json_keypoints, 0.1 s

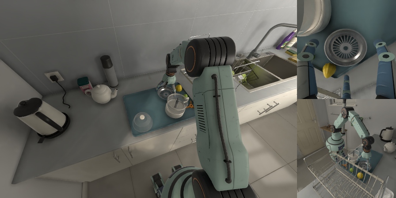R 558 -141 73, 5 -1 -100, 96 29 4, 142, tips 0 -82 146, 71 41 147, -71 41 147. Base. Camera 45 185 675, 60 -21 -77, -33 -95 0
{"arm": {"points": [552.2, -140.1, 192.4, 480.2, -164.6, 69.1, 635.1, -117.4, 75.9], "thumb": [0.0, -82.3, 146.4], "index": [70.9, 41.1, 147.0], "middle": [-70.9, 41.1, 147.0]}, "base": [0.0, 0.0, 0.000]}

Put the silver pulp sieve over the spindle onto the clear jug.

{"arm": {"points": [552.4, -140.7, 189.9, 480.5, -165.2, 66.6, 635.5, -118.1, 73.5], "index": [71.2, 41.3, 146.9], "middle": [-70.6, 40.4, 146.6]}, "base": [-0.1, 0.2, 0.000]}
